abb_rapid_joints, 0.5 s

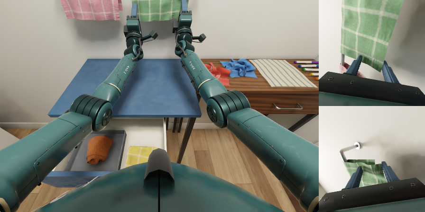R joints 65 -8 -15 34 -134 -25 50, 809 -102 444, 89 0 46, 46 0 -89, 56. L joints 63 -8 -15 35 -135 -24 51, 807 102 427, 89 0 45, 45 -1 -89, 56. Torso joints 289. Base. Head 0 48. Camera 108 0 590, 67 0 -74, 0 -100 0
T_ROB_R: MoveAbsJ [64.7,-8.4,-15.3,33.6,-133.9,-24.5,49.7], vmax, fine, tool0;
T_ROB_R: g_MoveTo 56.3;
T_ROB_L: MoveAbsJ [62.6,-8.4,-14.8,34.9,-134.9,-24.2,50.6], vmax, fine, tool0;
T_ROB_L: g_MoveTo 55.8;
Set_torso [288.8];
Set_base [0.0,0.0,0.0];
Set_head [-0.1,48.0];

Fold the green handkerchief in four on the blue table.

T_ROB_R: MoveAbsJ [65.0,-8.5,-15.9,32.7,-134.0,-25.2,50.4], vmax, fine, tool0;
T_ROB_R: g_MoveTo 46.3;
T_ROB_L: MoveAbsJ [63.4,-8.1,-16.3,33.0,-135.3,-25.9,52.6], vmax, fine, tool0;
T_ROB_L: g_MoveTo 41.2;
Set_base [0.0,0.1,0.0];
